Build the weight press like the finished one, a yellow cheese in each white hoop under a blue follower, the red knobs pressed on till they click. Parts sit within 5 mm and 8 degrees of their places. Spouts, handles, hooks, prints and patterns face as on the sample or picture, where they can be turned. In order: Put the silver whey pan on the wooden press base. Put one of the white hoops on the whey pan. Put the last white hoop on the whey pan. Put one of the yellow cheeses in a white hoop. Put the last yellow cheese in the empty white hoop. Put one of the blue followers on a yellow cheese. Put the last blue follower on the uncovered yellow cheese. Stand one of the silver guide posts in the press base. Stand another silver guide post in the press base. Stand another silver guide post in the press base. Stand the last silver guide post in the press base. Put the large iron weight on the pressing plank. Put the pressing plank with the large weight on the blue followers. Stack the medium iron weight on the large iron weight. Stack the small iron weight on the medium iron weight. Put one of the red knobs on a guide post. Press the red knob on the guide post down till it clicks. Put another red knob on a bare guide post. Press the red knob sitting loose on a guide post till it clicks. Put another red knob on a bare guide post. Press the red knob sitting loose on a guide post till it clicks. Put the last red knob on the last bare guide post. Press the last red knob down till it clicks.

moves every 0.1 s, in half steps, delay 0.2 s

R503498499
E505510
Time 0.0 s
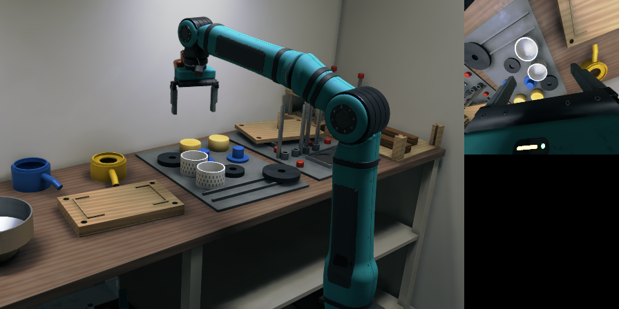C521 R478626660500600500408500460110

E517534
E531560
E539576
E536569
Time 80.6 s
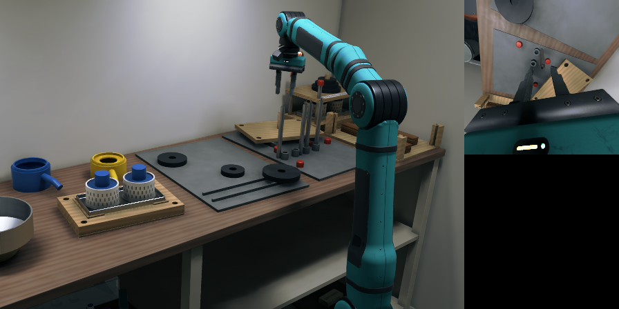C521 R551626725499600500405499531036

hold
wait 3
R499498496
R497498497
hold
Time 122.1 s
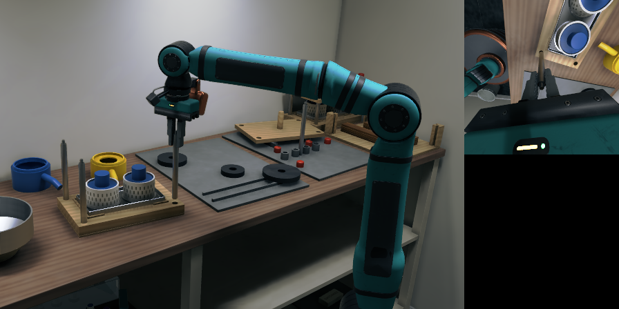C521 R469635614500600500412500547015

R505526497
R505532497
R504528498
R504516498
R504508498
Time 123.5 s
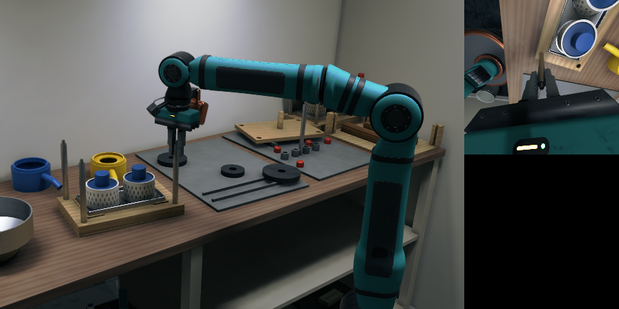C521 R469643614500600500412500547015

R502530499
R500536500
R500536500
hold
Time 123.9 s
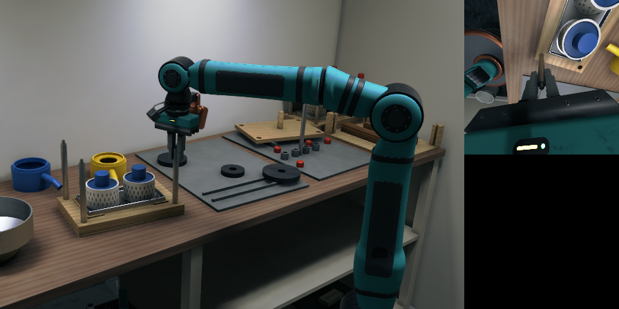C521 R470645614500600500412500547015

hold
hold
R500518500
R502500499
R502496499
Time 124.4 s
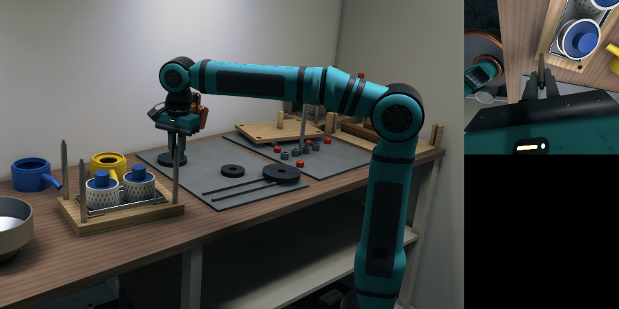C521 R470645614499600500412499547015

hold
hold
hold
hold
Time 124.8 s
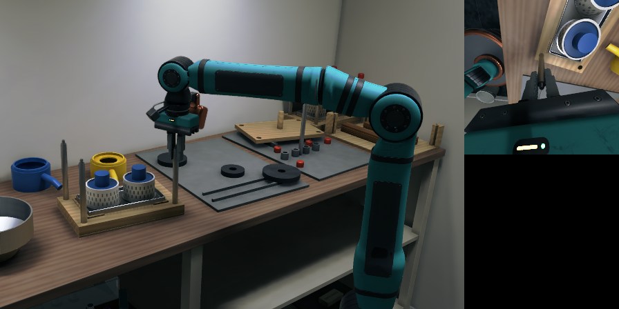C521 R469645614500600500412500547015

R504496498
R504496498500500500519
hold
hold
hold
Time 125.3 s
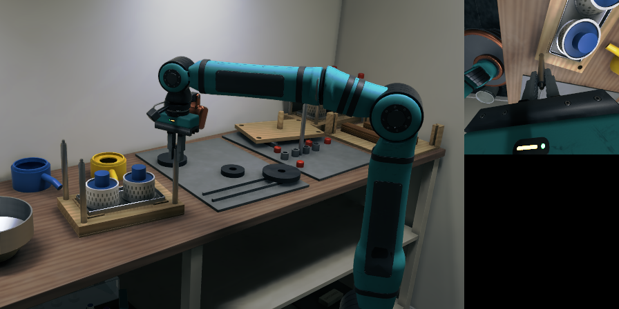C521 R470645614500600500412500547026

hold
hold
R502466499
R504434503
R513402520
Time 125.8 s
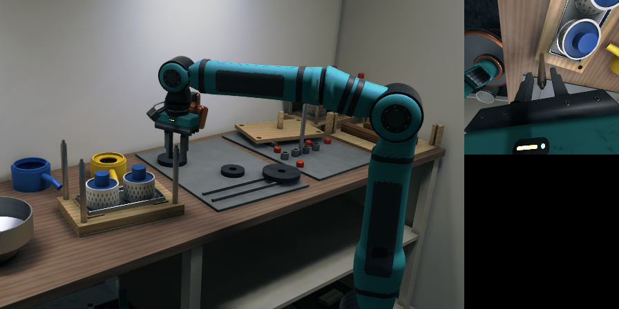C521 R470644614500600500412500547034

R526392545
R543406577
R558428601
R569450617
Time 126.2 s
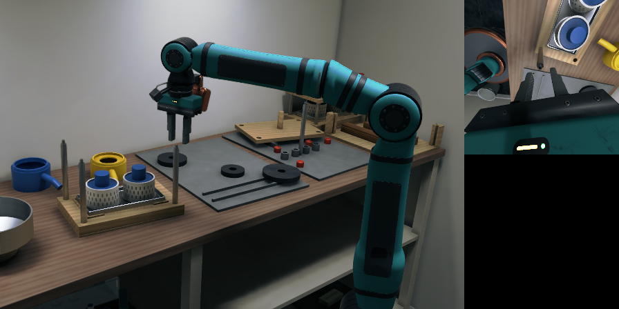C521 R472629619500600500412500547034

R578464622
R583472623
R588476623
R591480621
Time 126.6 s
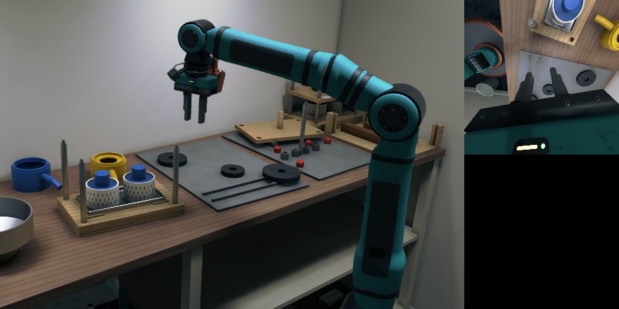C521 R483623638500600499412500547034

R595484619
R598486618
R602486616
R603488613
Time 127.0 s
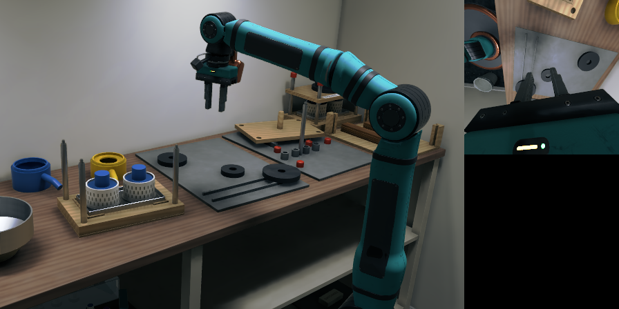C521 R497620657500600499412500547034

R604490612
R606492611
R608492610
R609494608
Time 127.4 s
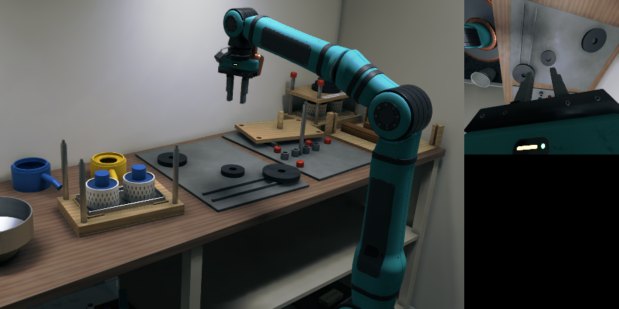C521 R513618675499600499412500547034

R609496608502500499503
R611498607
R611500607
R611502607
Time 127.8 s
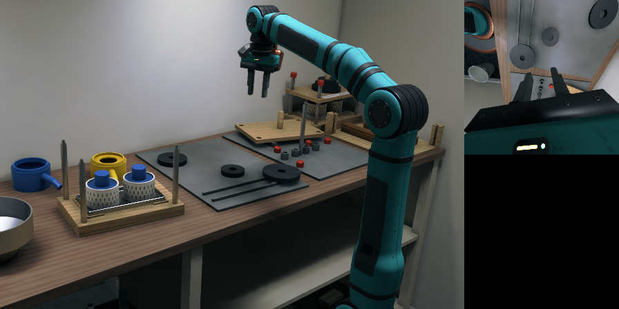C521 R530618692499600499412500547037

R609504608
R609506608
R609508608
R607512609
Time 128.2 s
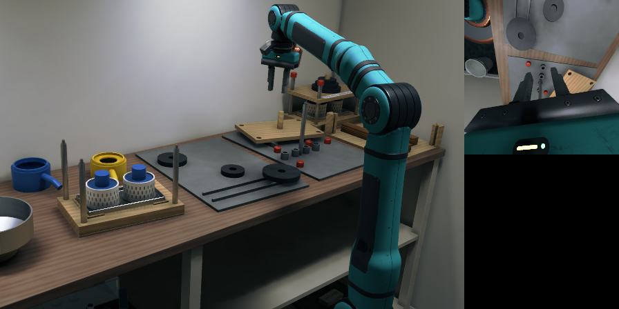C521 R547618709499600500412499547037

R605516609
R599526606
R589532595
R564540570
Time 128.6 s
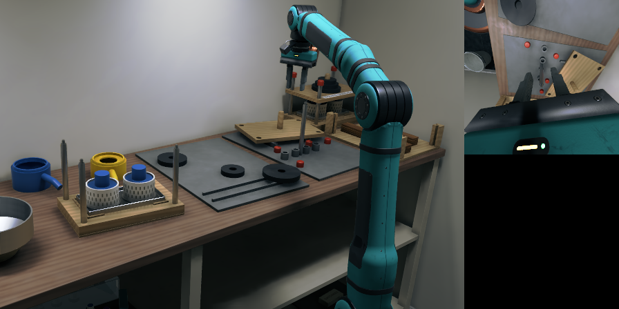C521 R564620726499600500412499547037

R540542542
R519538519
R507528505
R503516501
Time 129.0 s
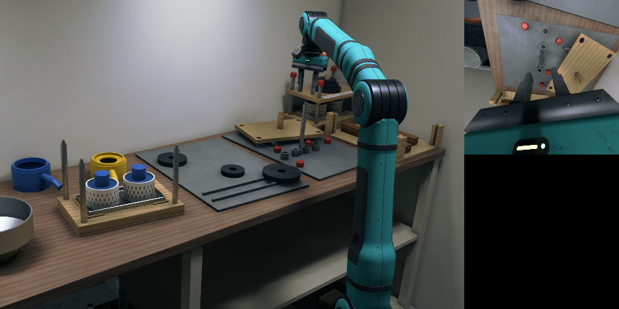C521 R572627736499600500412500547037

hold
hold
hold
hold
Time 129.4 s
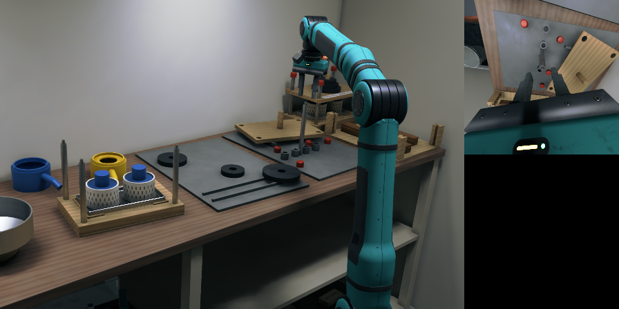C521 R572629736500600500412500547037

hold
hold
R496498497
R495498496
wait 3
R501498497
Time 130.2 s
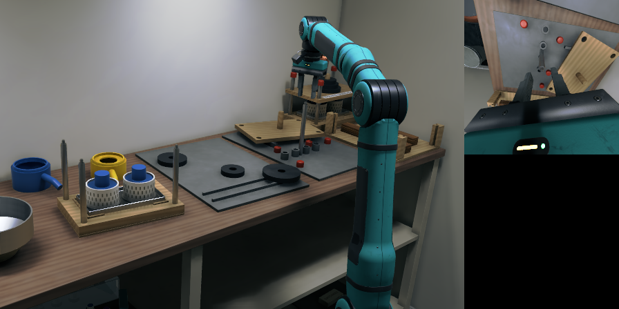C521 R572629736500600500412500547037

hold
R501502497
R499520498
R499540498
R499560498
R499568498
R499562498
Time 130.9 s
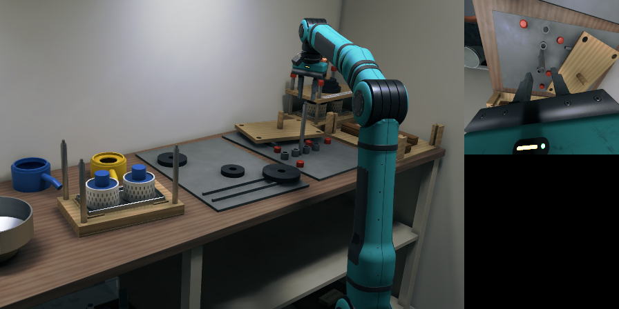C521 R572633736500600500412500547037

R501548497
R501530497
hold
hold
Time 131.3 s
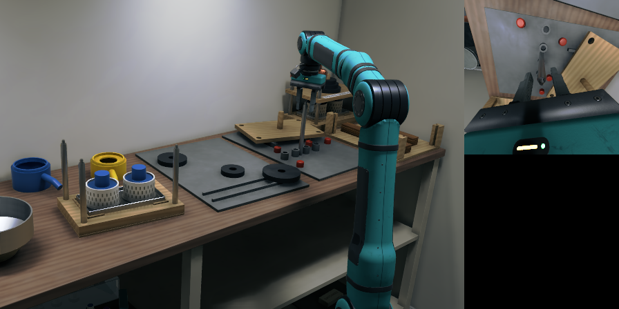C521 R572643736500600500412500547037

R499500498500500500463
hold
hold
hold
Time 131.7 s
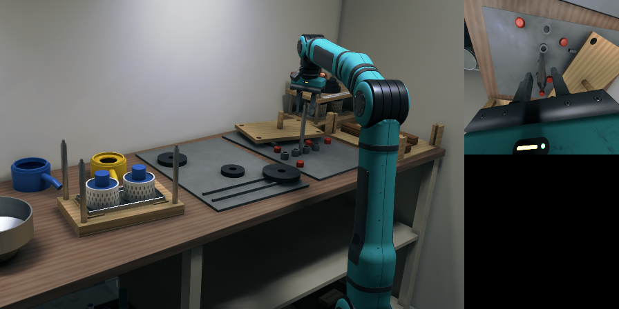C521 R572645736500600500412500547026

hold
hold
R496466497
R489436497
R458416493
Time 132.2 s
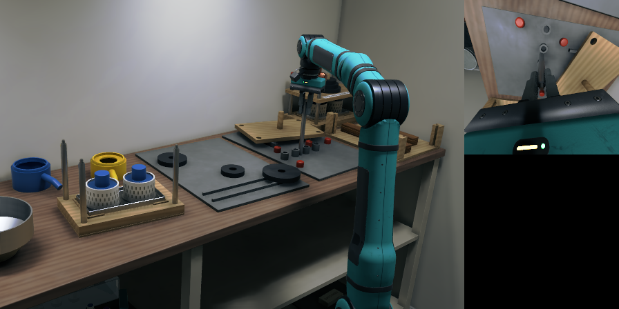C521 R572644736500600500412500547015

R423416487
R394434466
R379452446
R376466428
